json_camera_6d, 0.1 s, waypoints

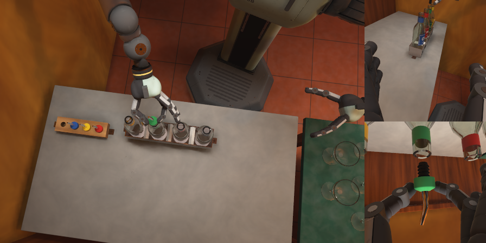R -94 -6 909, 14 87 47, 98 -18 3, 23, tips 0 -22 144, 23 82 144, 0 19 146, -23 77 145. L 434 -30 940, -97 12 20, -10 -99 11, 126, tips 0 76 145, 23 -74 147, 0 -74 147, -23 -74 147. Base. Camera 1169, 0 -20 -98
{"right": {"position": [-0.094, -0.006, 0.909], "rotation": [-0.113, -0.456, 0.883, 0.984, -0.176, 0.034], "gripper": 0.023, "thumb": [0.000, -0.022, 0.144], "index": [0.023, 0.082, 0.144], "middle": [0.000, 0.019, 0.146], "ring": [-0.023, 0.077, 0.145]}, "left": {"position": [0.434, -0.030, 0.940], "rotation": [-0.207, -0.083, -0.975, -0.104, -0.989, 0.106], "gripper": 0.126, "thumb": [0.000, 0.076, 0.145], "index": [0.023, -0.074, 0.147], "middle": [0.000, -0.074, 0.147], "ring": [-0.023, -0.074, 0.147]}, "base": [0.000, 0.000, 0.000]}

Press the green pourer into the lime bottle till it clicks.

{"right": {"position": [-0.095, -0.006, 0.909], "rotation": [-0.113, -0.456, 0.883, 0.983, -0.178, 0.033], "gripper": 0.009, "thumb": [0.000, 0.006, 0.131], "index": [0.023, 0.082, 0.144], "middle": [0.000, -0.021, 0.122], "ring": [-0.023, 0.078, 0.145]}, "left": {"position": [0.433, -0.030, 0.940], "rotation": [-0.207, -0.072, -0.976, -0.102, -0.990, 0.095], "gripper": 0.126, "thumb": [0.000, 0.076, 0.145], "index": [0.023, -0.074, 0.147], "middle": [0.000, -0.074, 0.147], "ring": [-0.023, -0.074, 0.147]}, "base": [0.000, 0.000, 0.000]}
